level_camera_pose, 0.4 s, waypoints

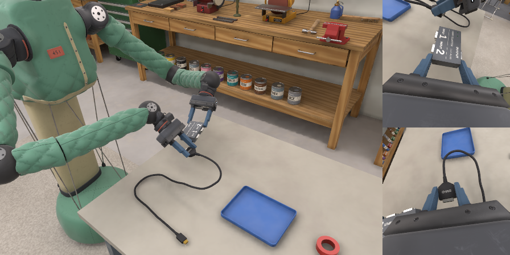R -52 721 884, 70 58 -42, -52 1 -85, 39. L -20 730 1078, -32 55 -77, -91 4 41, 65. Camera 1650, -4 57 82, 100 6 0
R487680471570558458448501415039 L495683519468555423409504541065

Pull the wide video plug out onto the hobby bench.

R489689470568561459449500414000 L501686524482555419402500522055
